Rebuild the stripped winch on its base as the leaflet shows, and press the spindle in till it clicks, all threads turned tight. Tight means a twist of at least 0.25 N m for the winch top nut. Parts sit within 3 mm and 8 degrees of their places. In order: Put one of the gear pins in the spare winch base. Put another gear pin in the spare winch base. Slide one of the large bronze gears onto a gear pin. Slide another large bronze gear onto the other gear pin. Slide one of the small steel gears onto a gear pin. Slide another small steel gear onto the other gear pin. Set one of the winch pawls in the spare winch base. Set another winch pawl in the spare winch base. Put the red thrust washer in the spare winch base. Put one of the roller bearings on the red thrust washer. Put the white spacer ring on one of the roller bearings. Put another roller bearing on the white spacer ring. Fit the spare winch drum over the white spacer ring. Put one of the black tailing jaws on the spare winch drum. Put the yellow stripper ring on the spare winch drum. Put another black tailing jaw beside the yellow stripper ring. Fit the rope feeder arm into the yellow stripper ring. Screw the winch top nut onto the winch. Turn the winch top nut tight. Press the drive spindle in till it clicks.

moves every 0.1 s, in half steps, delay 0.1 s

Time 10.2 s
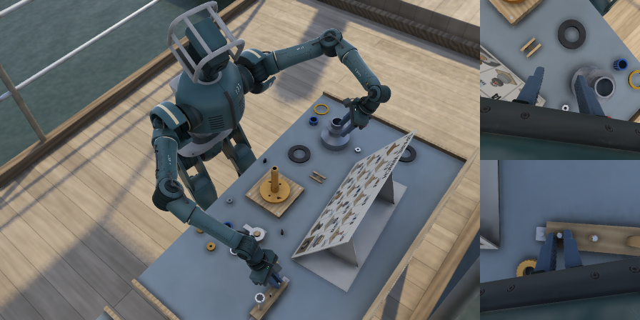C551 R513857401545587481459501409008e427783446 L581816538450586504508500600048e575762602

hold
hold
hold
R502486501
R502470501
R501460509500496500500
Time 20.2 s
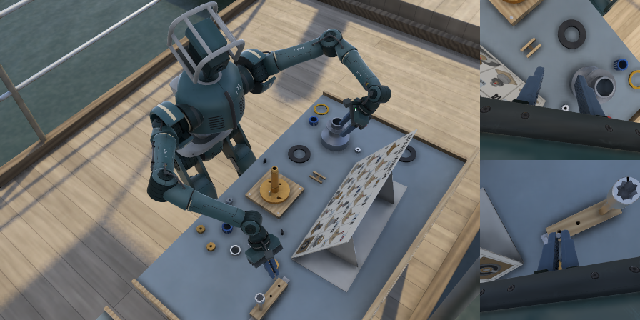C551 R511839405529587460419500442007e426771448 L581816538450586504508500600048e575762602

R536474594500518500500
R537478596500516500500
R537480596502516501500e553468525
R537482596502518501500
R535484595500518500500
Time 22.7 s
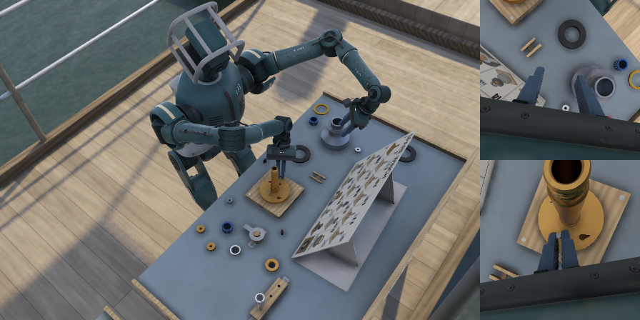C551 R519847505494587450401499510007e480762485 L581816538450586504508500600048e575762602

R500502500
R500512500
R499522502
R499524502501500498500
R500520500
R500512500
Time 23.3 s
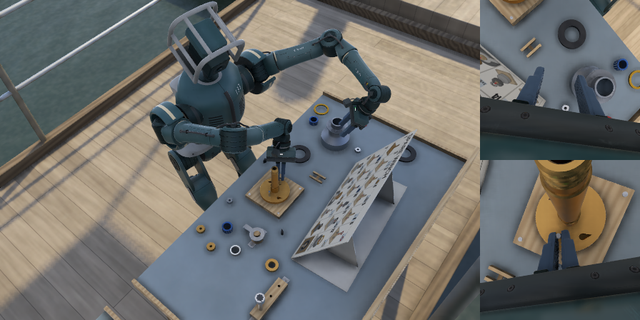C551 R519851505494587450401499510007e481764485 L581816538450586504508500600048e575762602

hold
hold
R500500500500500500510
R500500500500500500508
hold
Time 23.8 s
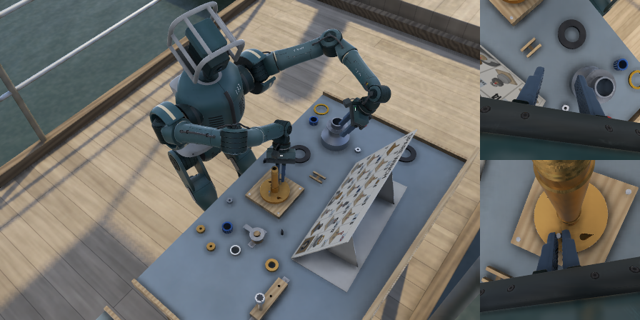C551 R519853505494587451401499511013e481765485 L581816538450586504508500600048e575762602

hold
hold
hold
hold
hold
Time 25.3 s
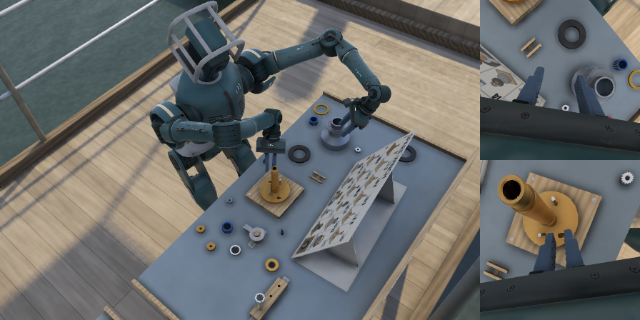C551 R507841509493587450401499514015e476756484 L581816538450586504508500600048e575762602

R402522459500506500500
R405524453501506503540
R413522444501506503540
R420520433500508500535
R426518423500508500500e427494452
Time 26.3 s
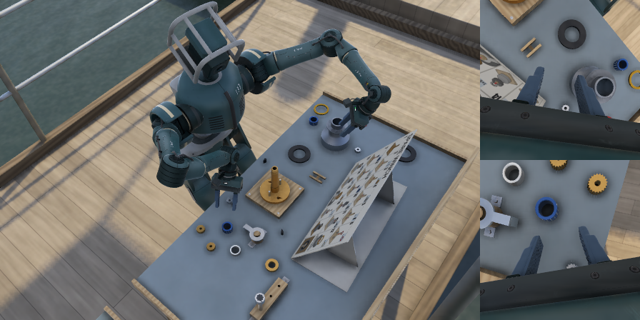C551 R464851473487587453403499525056e435761452 L581816538450586504508500600048e575762602

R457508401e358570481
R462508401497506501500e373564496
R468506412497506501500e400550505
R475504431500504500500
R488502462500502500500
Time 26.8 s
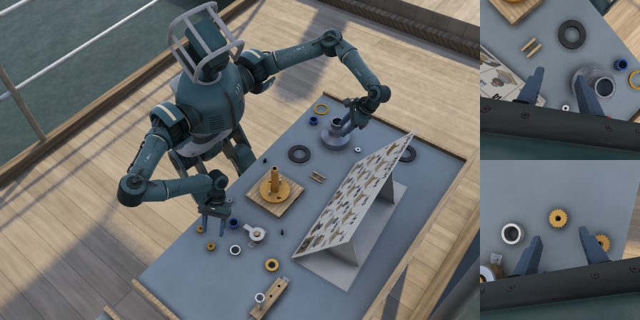C551 R454853448484587453405499530056e400778448 L581816538450586504508500600048e575762602

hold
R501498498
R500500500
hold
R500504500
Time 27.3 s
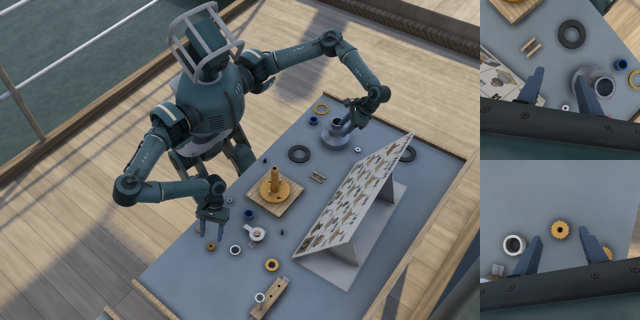C551 R453854445484587453405499531056e395779449 L581816538450586504508500600048e575762602

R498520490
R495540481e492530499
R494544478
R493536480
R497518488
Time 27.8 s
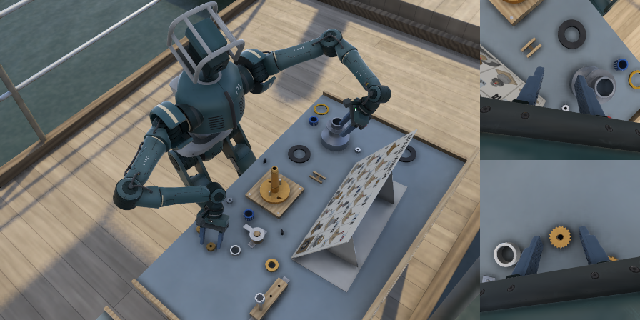C551 R452861441484587453405499531056e395784449 L581816538450586504508500600048e575762602

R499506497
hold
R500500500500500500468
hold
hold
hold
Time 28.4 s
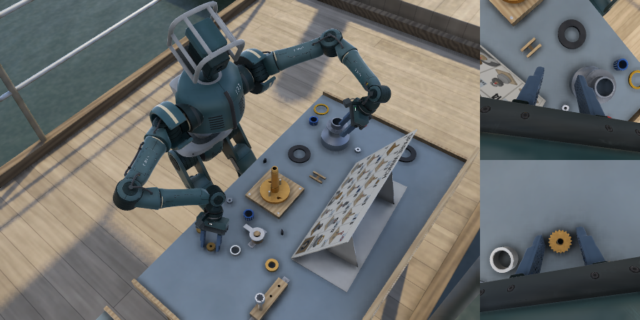C551 R452863440484587453405499531044e394785449 L581816538450586504508500600048e575762602

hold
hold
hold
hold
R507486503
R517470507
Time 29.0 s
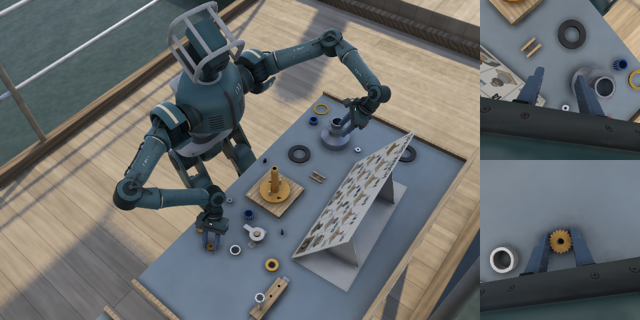C551 R452863440484587453405499531032e394785449 L581816538450586504508500600048e575762602

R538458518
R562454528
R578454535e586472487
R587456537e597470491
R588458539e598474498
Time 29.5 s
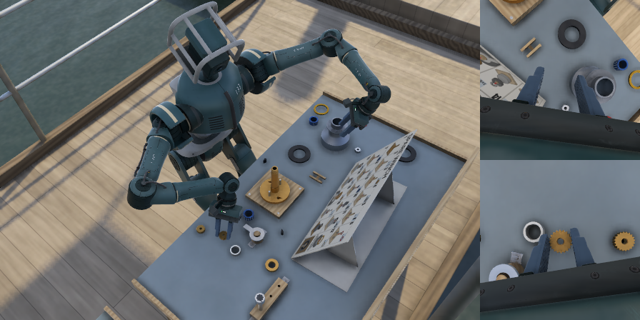C551 R466851447484587453405499531032e407780446 L581816538450586504508500600048e575762602

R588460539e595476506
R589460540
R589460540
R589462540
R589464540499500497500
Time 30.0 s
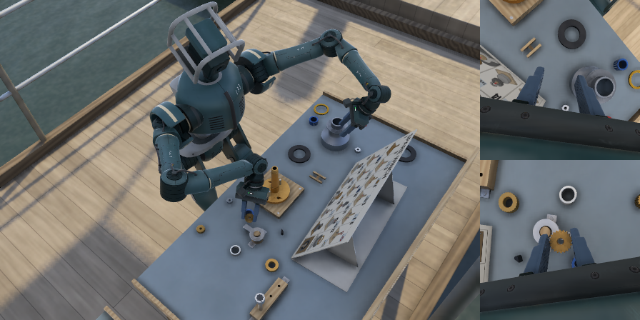C551 R491840457483587453405498531032e434774448 L581816538450586504508500600048e575762602

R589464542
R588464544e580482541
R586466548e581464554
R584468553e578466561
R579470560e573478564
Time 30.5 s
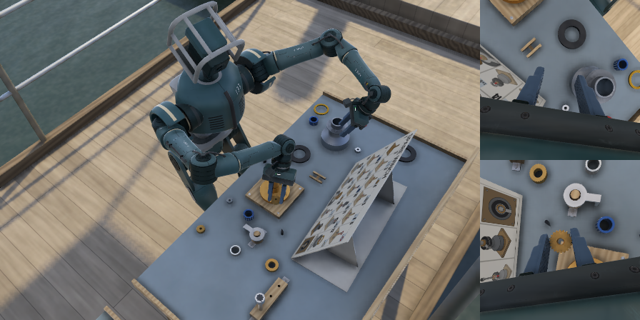C551 R515830469484586452405499531032e457768459 L581816538450587504508500600048e575762602

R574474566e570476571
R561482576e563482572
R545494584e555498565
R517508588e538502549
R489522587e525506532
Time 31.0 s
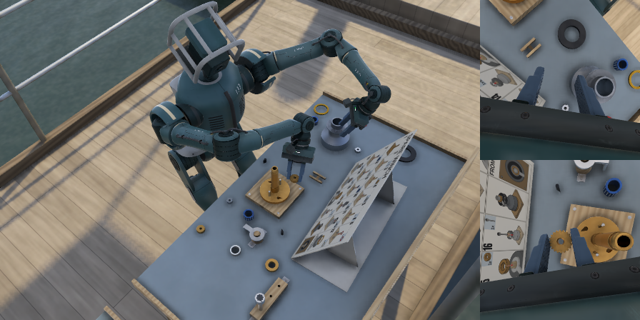C551 R531826490484586452405499531032e476764478 L581816538450586504508500600048e575762602

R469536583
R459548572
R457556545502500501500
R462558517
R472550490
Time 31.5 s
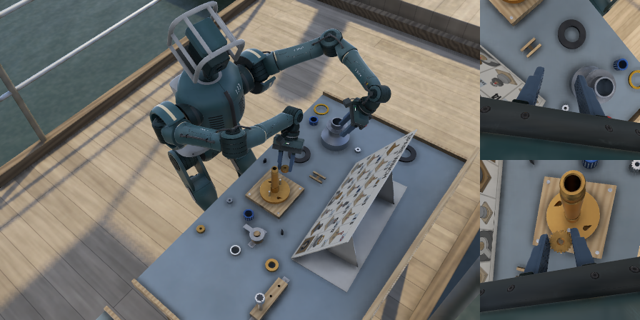C551 R522838507484586452405500531032e481767483 L581816538450586504508500600048e575762602

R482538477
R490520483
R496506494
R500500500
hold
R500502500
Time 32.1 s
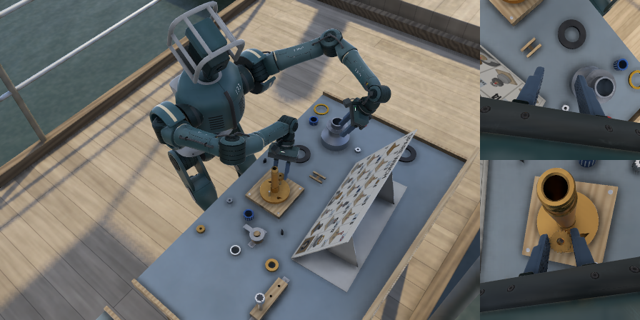C551 R519845504484587453405499531032e479771479 L581816538450586504508500600048e575762602

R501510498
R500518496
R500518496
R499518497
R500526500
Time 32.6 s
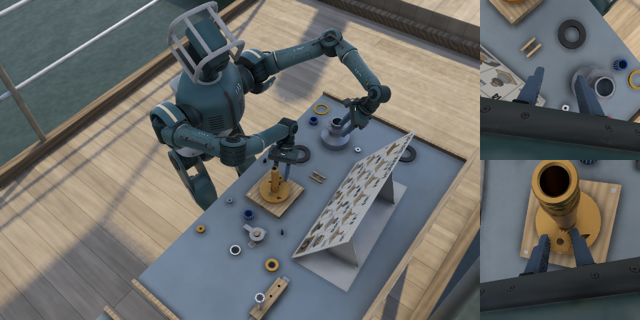C551 R519848503484587453405499531032e480773479 L581816538450586504508500600048e575762602

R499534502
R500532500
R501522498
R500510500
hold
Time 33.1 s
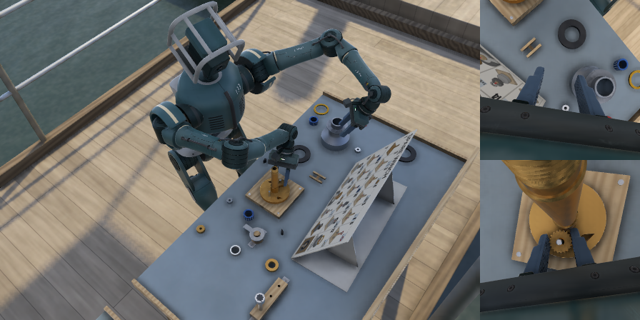C551 R519855503484587453405499531032e481777480 L581816538450586504508500600048e575762602

hold
R500502500500500500511
hold
hold
hold
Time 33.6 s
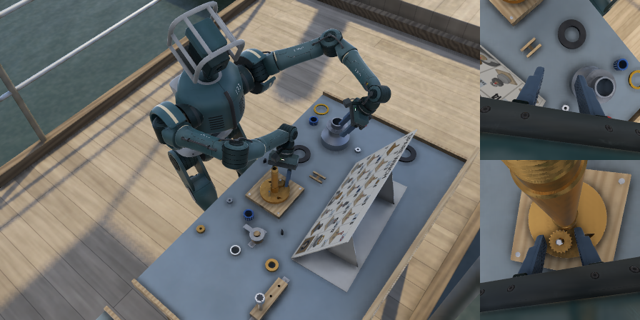C551 R519856503484586453405499531043e481777480 L581816538450586504508500600048e575762602

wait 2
R502482510
R508460523500498500500
R514442539500486500500
R518434549500474500513
R523424553500468500500
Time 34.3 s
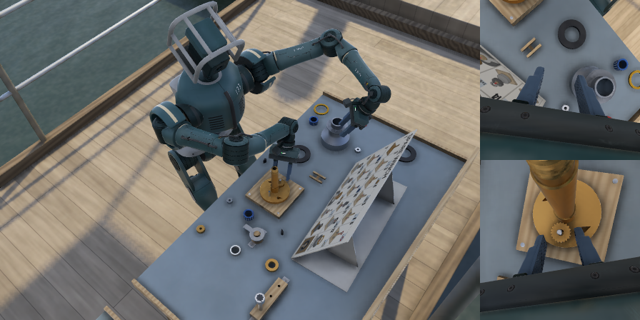C551 R520848508486587452404499527043e482773482 L581816538450586504508500600048e575762602

R527418549500466500500
R530418532500466500500
R533422510500468500500
R534438477500470500500
R530458450500470500500
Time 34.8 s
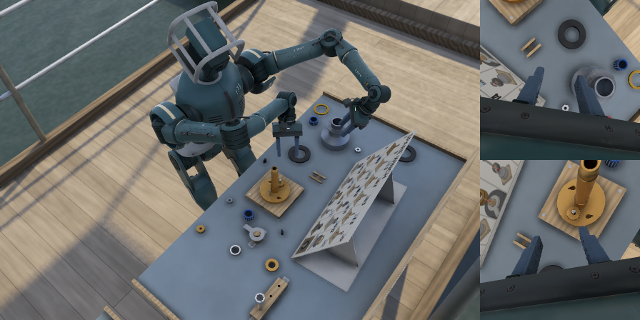C551 R528826518502587450400499496056e482762488 L581816538450586504508500600048e575762602

R524476423500468500500
R518490406500466500500
R502502399500464500500
R482510403500462500500
R459516413500462500500
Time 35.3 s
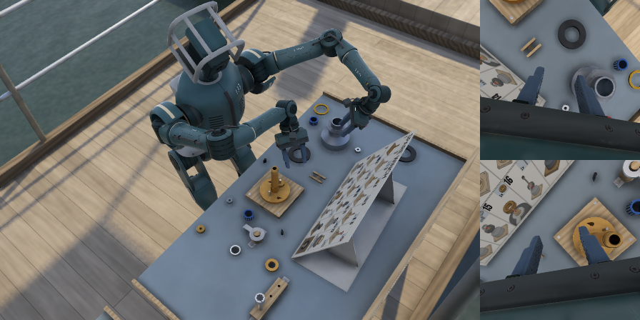C551 R533820497517587454406499465056e470759473 L581816538450586504508500600048e575762602

R441522423500464500500
R428526435500466500500
R419526446500466500500
R413526454500464500500e375518451
R408528461500464500500
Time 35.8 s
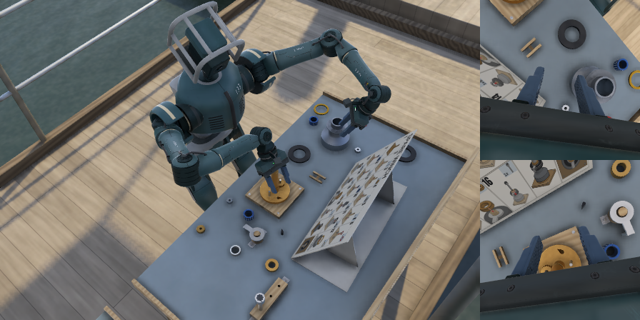C551 R517826478532587463424500435056e441764453 L581816538450586504508500600048e575762602

R406528466500464500500
R406528471499464502500
R404528475499464502500
R403528478500466500500
R402530480500464500500
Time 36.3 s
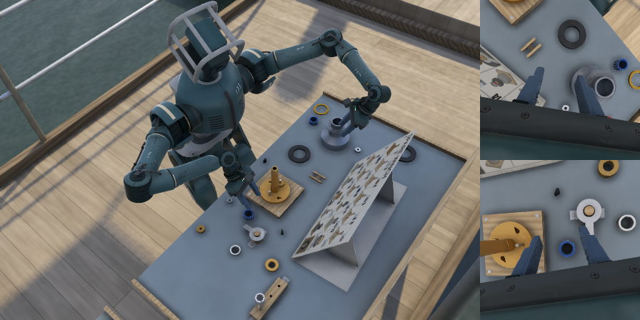C551 R491834470543587476451500413056e402773448 L581816538450586504508500600048e575762602

R404530481499464502500
R404530481499464502500
R402530480499464502500
R403530478499464502500e395556603
R403532478499464502500e418552602
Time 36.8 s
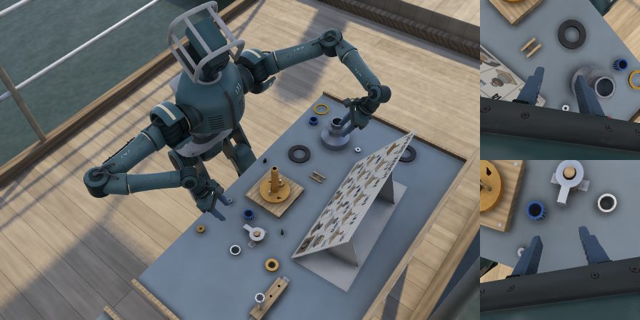C551 R465842465549587492483501401056e363789467 L581816538450586504508500600048e575762602

R406534482500462500500e438542595
R408536482499464502500e455526581
R427534487499470502500e475516553
R452530490499478502500
R476518494500488500500
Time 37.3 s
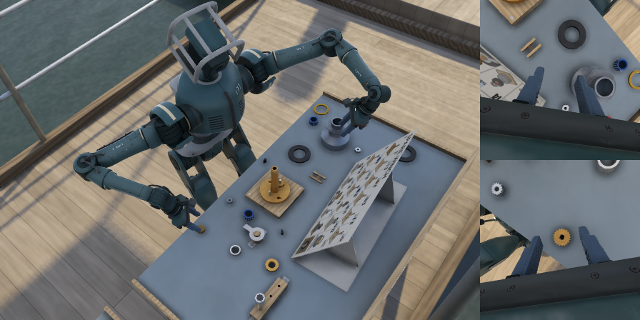C551 R441851461550586508515501401056e348799490 L581816538450586504508500600048e575762602

R492508499
R500502500499498502500
hold
hold
R508510501
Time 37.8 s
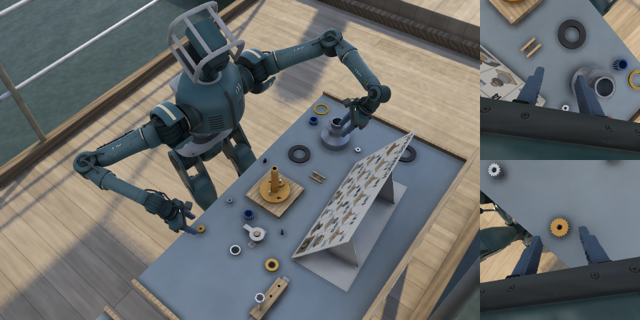C551 R438853460549586511521501402056e347799492 L581816538450586504508500600048e575762602

R516522504
R521532507
R523536508501500498500
R517530505
R512520503e511486479
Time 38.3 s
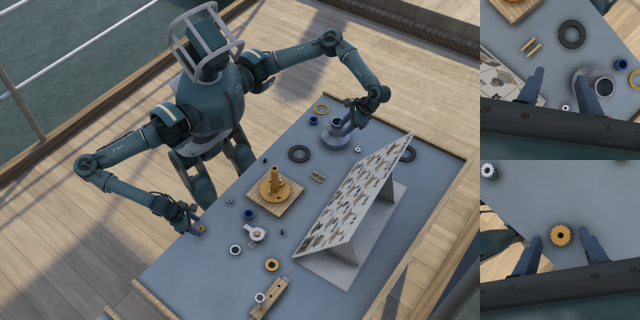C551 R443859461549586511521501402056e349797487 L581816538450586504508500600048e575762602

R506510501
hold
hold
R500500500500500500468
hold
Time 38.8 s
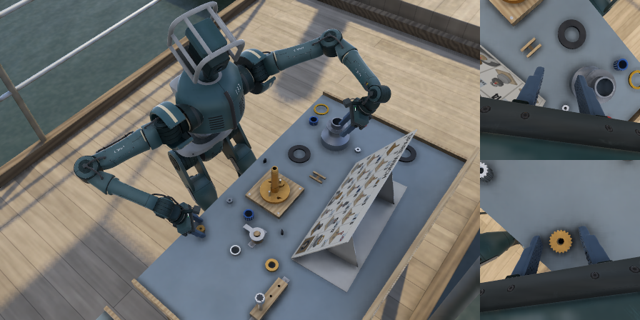C551 R444862461550586511521501402056e350795484 L581816538450586504508500600048e575762602

hold
hold
hold
hold
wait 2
R506486502500498500500
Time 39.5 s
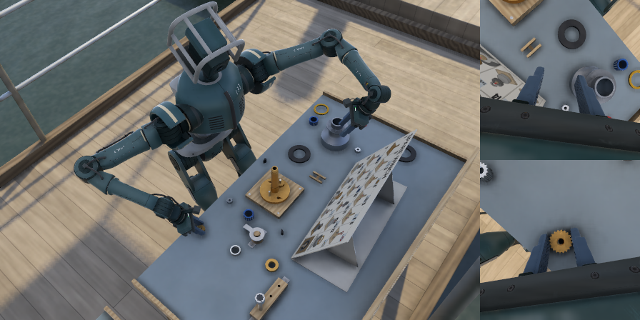C551 R444862461550586511521501402033e351795484 L581816538450586504508500600048e575762602

R514470508500496500500
R540464519500492500500
R567464533500488500500
R583466540500484500500
R590468545500482500500
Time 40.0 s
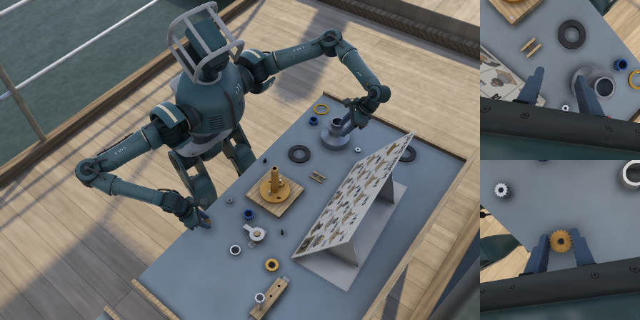C551 R452855465548586514527501404033e355793477 L581816538450587504508500600048e575762602

R593472546501484498500
R593476546501484498500e600462423
R595476547500484500500e611454428
R593476546500484500500
R595480547501482498500
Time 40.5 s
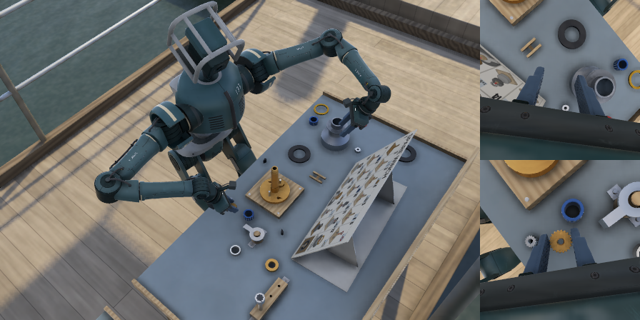C551 R477848478545587522541501409033e381783454 L581816538450587504508500600048e575762602

R593482546501482498500
R593484546501484498500e622472480
R590488545501484498500e615478490
R573496538498488499500
R550504526498492499500
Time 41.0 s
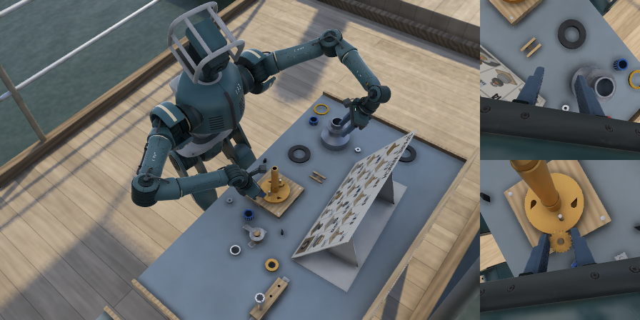C551 R503844490541587529555502417033e414776446 L581816538450587504508500600048e575762602

R525506513501496498500
hold
hold
hold
R500510500
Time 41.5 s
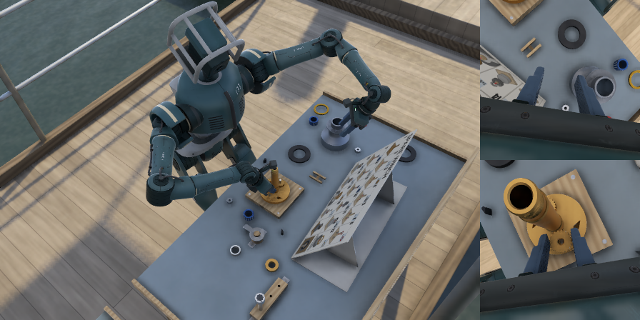C551 R509844493540587530559501419033e423776446 L581816538450587504508500600048e575762602

R498520499
R498522499
R500518500
R500526500
R500534500
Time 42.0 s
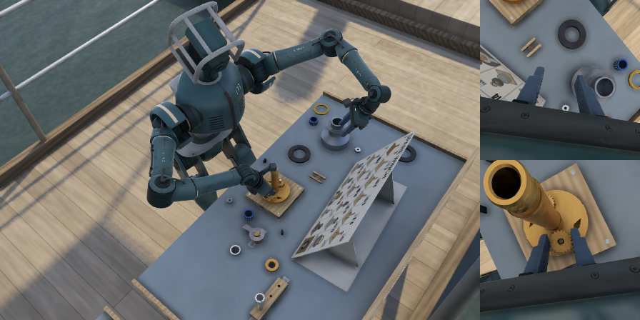C551 R509849493540587530558501419033e423778446 L581816538450586504508500600048e575762602

R500530500
R500520500
hold
R498502499
hold
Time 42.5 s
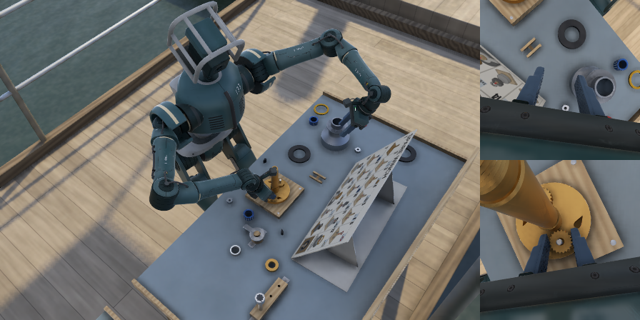C551 R509855493540586530558501419033e425781446 L581816538450586504508500600048e575762602

hold
hold
R500502500499498502510
hold
R500502500500500500500
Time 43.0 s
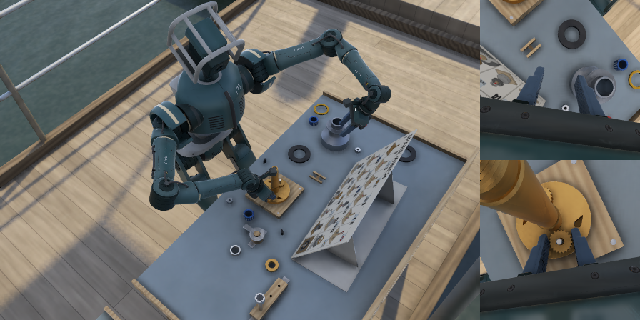C551 R509855493539587530559501419039e425781446 L581816538450586504508500600048e575762602

hold
hold
hold
R493482495
R483466488
R471462486500494500500
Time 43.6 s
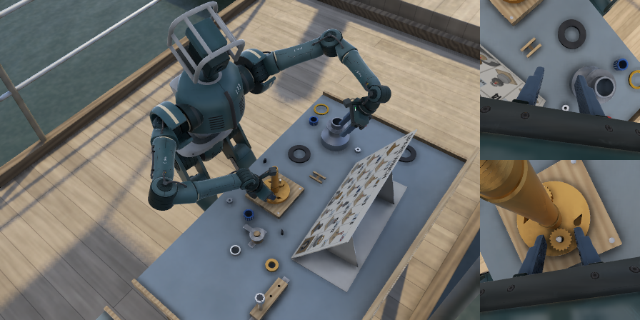C551 R508853492540587530559501419043e424781446 L581816538450586504508500600048e575762602

R459468485500488500504
R435482485500480500500e429496503
R411494488500474500500
R400502490500472500500
R400510490500472500500
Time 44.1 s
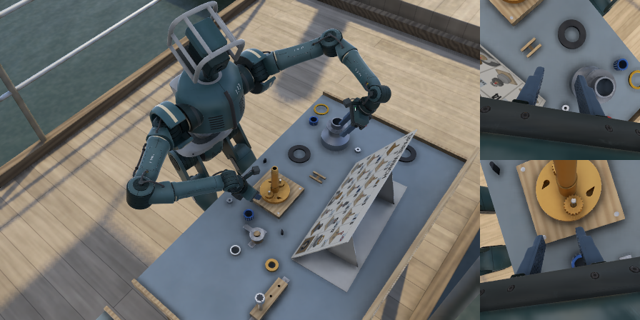C551 R491847489535586536571500430047e406780446 L581816538450586504508500600048e575762602

R401516493499472502500
R408520498501474503500
R432524502502478501500
R459524504500484500500
R481514505499492502500
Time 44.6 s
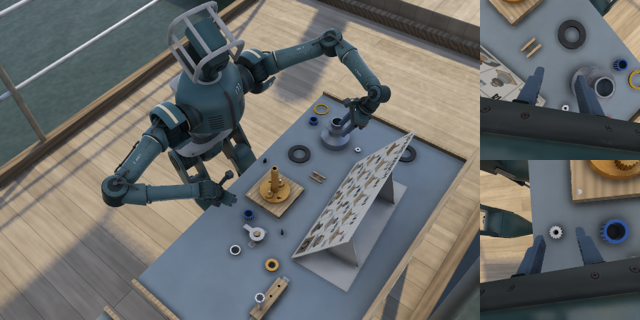C551 R469852488526586544586500448047e383785453 L581816538450586504508500600048e575762602

R493506501
hold
hold
R504520510
R509540519
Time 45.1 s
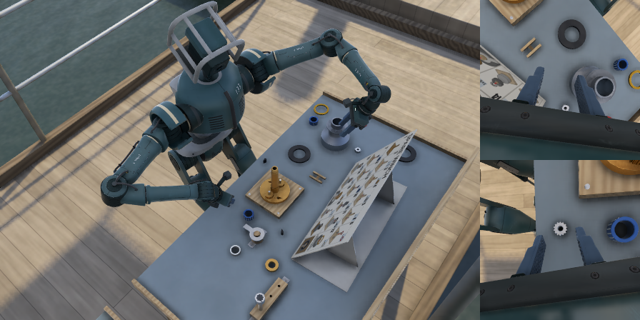C551 R467853489525586544587501450047e382786454 L581816538450586504508500600048e575762602

R513542521
R510534517e527504488
R504520510e515500491
Re503500497
hold
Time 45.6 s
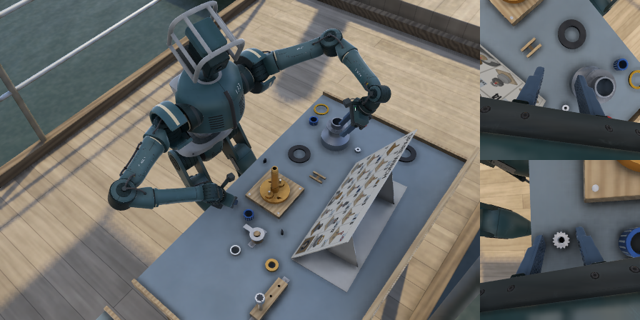C551 R469862493525586544587501450047e388788451 L581816538450587504508500600048e575762602

R500498500500500500468
hold
hold
hold
hold
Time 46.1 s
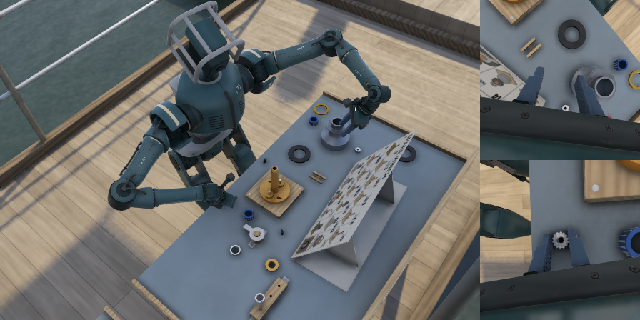C551 R469862493525586544587501450024e388788451 L581816538450586504508500600048e575762602

hold
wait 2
R504486500
R513470499
R532460501
R556456502
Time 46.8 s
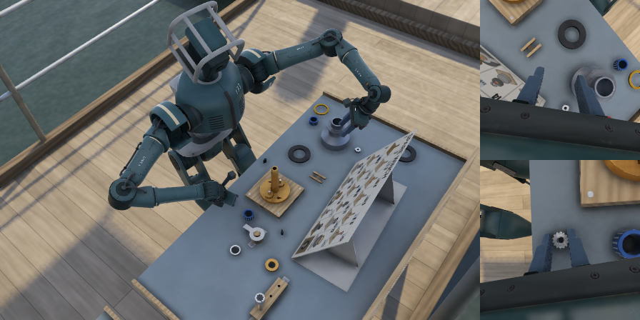C551 R471858493524586544587501450024e389787451 L581816538450587504508500600048e575762602

R574456501
R582460500e581472482
R587464500
R589466501
R588472503
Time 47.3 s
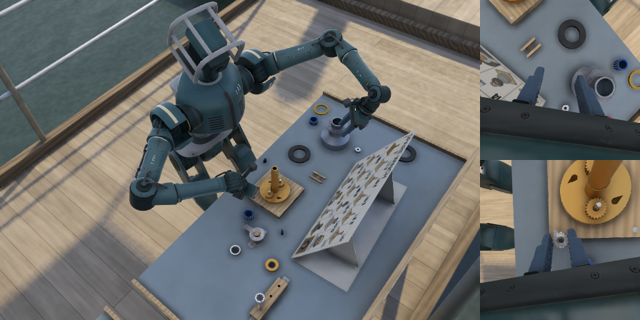C551 R492847493524587544587501450024e408781446 L581816538450586504508500600048e575762602

R581480504
R561492504
R539502501
R517504501
R506502501
